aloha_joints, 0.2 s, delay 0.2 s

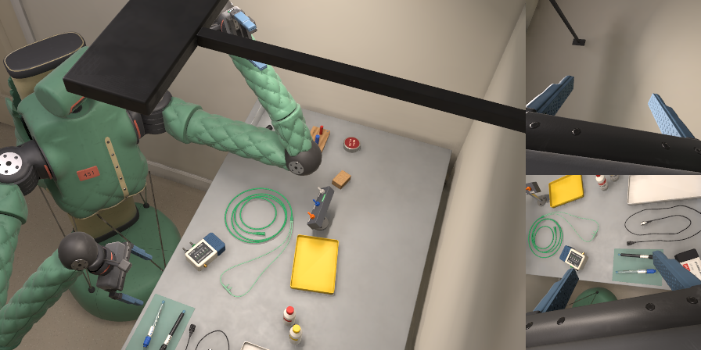R joints 75 35 -37 118 -90 100 28, 673 -84 284, 25 52 -82, 77 -62 -16, 110. L joints 91 31 7 130 40 -116 100, 465 399 675, 98 -7 18, 19 16 -97, 110. Torso joints 449. Camera 1411 -224 1630, -50 34 -79, 55 83 1
[1.587, 0.535, 0.117, 2.274, 0.703, -2.027, 1.737, 1.00, 1.303, 0.612, -0.649, 2.055, -1.569, 1.746, 0.484, 1.00, 0.449]

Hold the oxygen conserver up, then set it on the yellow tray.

[1.687, 0.823, -0.190, 2.276, 0.951, -2.037, 2.041, 1.00, 1.429, 0.649, -0.807, 2.018, -1.490, 1.767, 0.490, 1.00, 0.450]
